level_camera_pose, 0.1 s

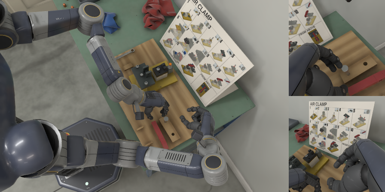R 134 800 248, -56 65 51, 68 0 74, 11, tips 16 29 124, 15 66 125, 6 44 74, -10 40 66, -21 39 60. L 33 915 282, 9 96 -28, -93 -2 -38, 34, tips 15 -22 125, 24 -71 125, 7 -72 125, -10 -40 67, -21 -39 60. Base. Camera 1049, -2 93 37, 100 2 0
R534700312444565551568500574011t500500500i500500500m500500500r500500500l500500500 L508729320509596472407498462034t500500500i500500500m500500500r500500500l500500500 B500500500

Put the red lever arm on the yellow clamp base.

R534698307444564552568500573011i499500500l500500499 L510736312509597478409499458034r499500500
